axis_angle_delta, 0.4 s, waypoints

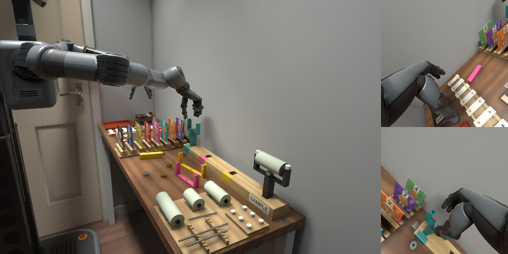R 694 -163 189, 1 -2 -100, 97 24 1, 49, tips 17 14 124, 27 80 125, 6 80 125, -13 40 67. L 560 290 208, 0 0 -100, -99 12 0, 96, tips 17 13 122, 29 -106 123, 6 -107 125, -18 -107 121. Base. Camera 201 -1204 476, 41 87 -29, 91 -42 2

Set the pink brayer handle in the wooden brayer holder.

right position: -1.2 9.0 1.9; rotation: 0.96 0.28 -0.05 5.4; gripper: 4.9; thumb: 0.0 0.0 0.0; index: 0.0 0.0 0.0; middle: 0.0 0.0 0.0; ring: 0.0 0.0 0.0
left position: 0.0 0.0 0.0
base: 0.0 0.0 0.0
